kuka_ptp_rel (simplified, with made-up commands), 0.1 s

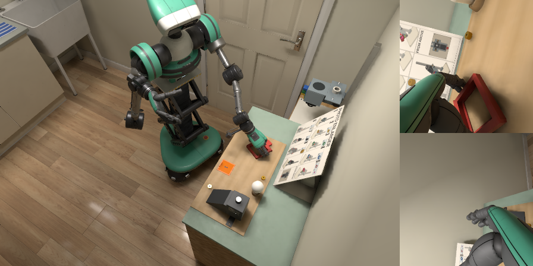R joints 30 35 25 137 47 -82 125, 474 -303 1317, 74 65 16, 64 -63 -43, 96, tips 15 -12 123, 21 106 124, 4 106 125, -13 107 122, -28 104 102. L joints 59 0 -51 56 1 -74 25, 658 49 876, 7 42 -91, -98 18 1, 94, tips 15 9 124, 24 -101 125, 6 -101 125, -10 -43 56, -22 -42 51. Torso joints 287. Base. Camera 1075 -643 2064, -48 35 -81, 63 77 -4

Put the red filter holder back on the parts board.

L: PTP_REL {A1 0.19, A2 0.05, A3 0.13, A4 0.30, A5 0.14, A6 -0.38, A7 -0.21}
L: GRIP(96.0)
L: SET_thumb({thumb_x 0.0, thumb_y 2.9, thumb_z -0.9})
L: SET_index({index_x 0.1, index_y -4.0, index_z -1.0})
L: SET_middle({middle_x 0.0, middle_y -3.6, middle_z 0.0})
L: SET_ring({ring_x 0.4, ring_y 1.6, ring_z 3.4})
L: SET_little({little_x 0.6, little_y 2.0, little_z 2.1})
